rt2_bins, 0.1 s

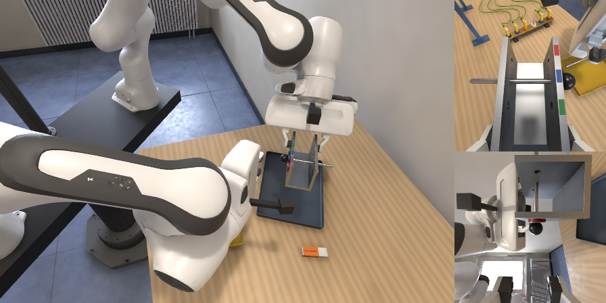R 709 -2 207, 11 99 -10, 7 -11 -99, 36. L 786 117 193, 17 -67 -72, -98 -20 -5, 57. Camera 783 -335 657, -25 58 -77, 91 42 2

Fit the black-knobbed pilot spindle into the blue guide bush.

0 121 121 128 128 128 128 139 128 133 116 132 130 128 105
